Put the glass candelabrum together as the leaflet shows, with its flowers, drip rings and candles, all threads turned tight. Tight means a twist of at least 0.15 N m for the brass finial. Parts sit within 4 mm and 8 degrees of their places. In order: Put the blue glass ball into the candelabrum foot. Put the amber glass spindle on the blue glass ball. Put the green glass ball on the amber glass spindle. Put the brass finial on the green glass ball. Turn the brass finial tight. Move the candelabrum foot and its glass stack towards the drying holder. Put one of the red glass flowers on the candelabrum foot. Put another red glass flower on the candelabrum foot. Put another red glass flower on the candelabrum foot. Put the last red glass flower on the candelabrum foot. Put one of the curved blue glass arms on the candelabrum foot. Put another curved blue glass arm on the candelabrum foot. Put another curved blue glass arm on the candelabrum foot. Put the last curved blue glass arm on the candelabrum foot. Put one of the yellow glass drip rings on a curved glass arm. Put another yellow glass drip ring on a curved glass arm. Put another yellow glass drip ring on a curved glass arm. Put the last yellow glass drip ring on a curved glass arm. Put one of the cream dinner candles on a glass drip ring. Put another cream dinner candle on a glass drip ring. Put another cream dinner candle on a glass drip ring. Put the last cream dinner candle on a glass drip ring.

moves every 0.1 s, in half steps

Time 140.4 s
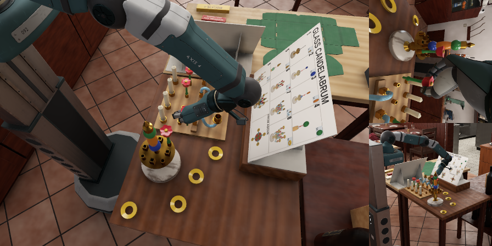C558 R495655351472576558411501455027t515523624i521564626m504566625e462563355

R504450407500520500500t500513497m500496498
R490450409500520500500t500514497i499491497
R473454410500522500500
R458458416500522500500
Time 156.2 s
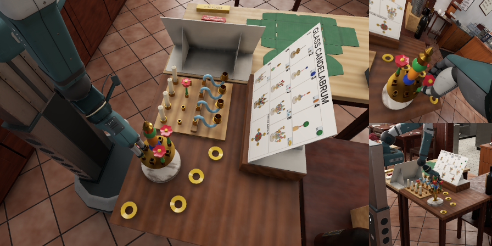C558 R458648321511599509565500424025t515525624i521565625m504566625e442509327

R500522500
R500516500t501511498i500493498m500497499
R500508500t500504500i500498500m500499500
Rt500499500i500501500m500501500
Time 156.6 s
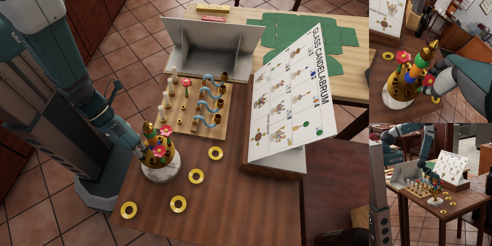C558 R459652321511599509565500424026t515524624i521565626m504566625e444513326

Rt500497500i500503500m500503500
Rt500495500i500505500m500505500
Rt500492500i500512500m500509500
Rt500495500i500509500
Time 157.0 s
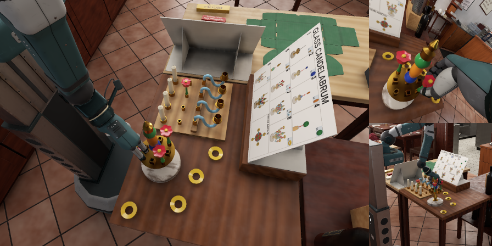C558 R459652321511599509565500424038t515519625i521572626m504572625e444513326

Rt500498500
hold
hold
Ri500499500
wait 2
R492478494500502500500
